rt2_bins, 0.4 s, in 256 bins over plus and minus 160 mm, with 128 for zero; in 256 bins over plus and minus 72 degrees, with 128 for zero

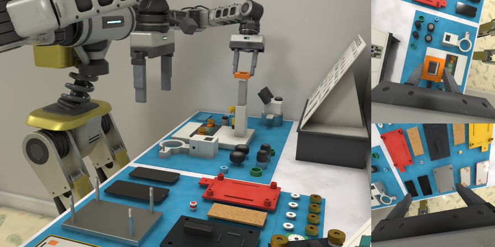R 380 -300 1037, 0 0 -100, 0 -100 0, 110. L 441 268 992, 0 -37 -93, -100 -1 0, 47. Base. Camera 723 -1021 1211, -34 89 -30, 93 36 1

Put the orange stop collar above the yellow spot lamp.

0 128 128 128 128 128 128 0 130 128 123 128 128 128 162 128 128 128
